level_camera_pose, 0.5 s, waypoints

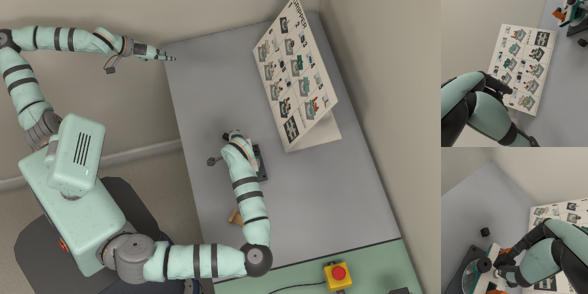R -74 1680 818, -1 100 0, 2 0 100, 5, tips 13 26 104, 13 49 105, 6 38 53. L -310 1614 1116, 32 89 33, -94 26 22, 61, tips 13 11 103, 13 -89 104, 5 -37 63. Base. Camera 1838, -6 89 44, 100 7 0
R481920455499600500502500600005t500500500i500500500m500500500 L422904529532589533406526522061t500500500i500500500m500500500 B500500500

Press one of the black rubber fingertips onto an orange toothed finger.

R491922450499600499483501599000t501513496i502488495 L423904529532589533406526522061
